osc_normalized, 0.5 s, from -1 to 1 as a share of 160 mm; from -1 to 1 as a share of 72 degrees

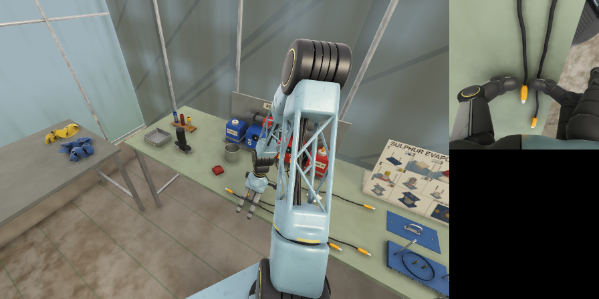R 504 -207 855, -4 6 -100, -57 82 7, 19, tips 0 -22 158, 30 124 157, 0 20 160, -30 122 159. Base. Head -23 41. Camera 18 170 1705, 70 -30 -65, -39 -92 0

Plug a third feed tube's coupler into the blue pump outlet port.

[0.000, 0.000, 0.000, 0.000, 0.000, 0.000, 0.88, 0.000, 0.031, 0.000, 0.000, 0.000, 0.000, 0.000, -0.031, -0.001, 0.000, -0.008, 0.008, 0.000, 0.000, 0.000, 0.000, 0.000]
